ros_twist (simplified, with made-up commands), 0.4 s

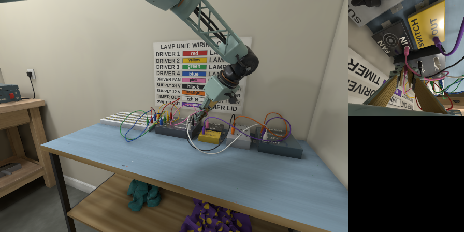R 962 -467 915, 31 53 -79, -86 51 0, 12. Camera 185 -648 1155, 89 36 -29, 38 -92 0

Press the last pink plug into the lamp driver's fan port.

twist: {linear: {x: 0.000, y: -0.001, z: -0.018}, angular: {x: 0.00, y: 0.00, z: 0.00}}
gripper: {position: 0.000}
